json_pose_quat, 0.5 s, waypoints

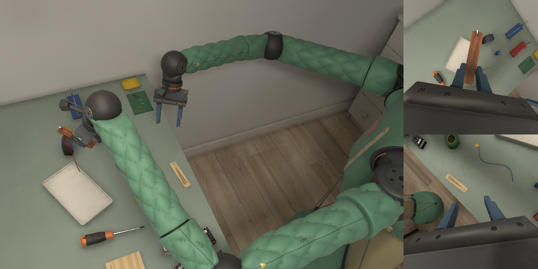R 808 234 974, -13 40 -91, 95 30 -1, 60. L 932 511 1106, 46 -1 -89, 0 -100 1, 24. Camera 390 992 1988, 22 -59 -78, -89 -44 8
{"right": {"position": [0.808, 0.234, 0.974], "rotation": [0.177, -0.577, -0.787, -0.125], "gripper": 0.060}, "left": {"position": [0.932, 0.511, 1.106], "rotation": [0.004, 0.972, 0.001, 0.236], "gripper": 0.024}}

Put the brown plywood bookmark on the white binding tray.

{"left": {"position": [0.969, 0.532, 1.014], "rotation": [0.001, 0.970, -0.001, 0.244], "gripper": 0.018}}
